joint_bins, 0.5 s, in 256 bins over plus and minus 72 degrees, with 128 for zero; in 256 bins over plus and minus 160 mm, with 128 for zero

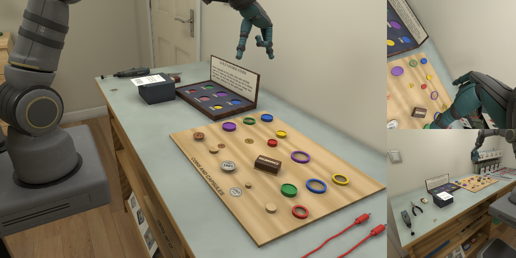R joints -27 21 -51 76 19 59 -32, 545 -107 272, -12 -24 -96, 99 6 -14, 60, tips 13 -10 103, 13 88 104, 5 36 62. Torso joints 528. Base. Camera 129 -636 456, 38 78 -50, 90 -44 0

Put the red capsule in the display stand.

177 157 176 104 145 131 120 191 128 128 128 128 128 128 128 128 128 128 128 128 128
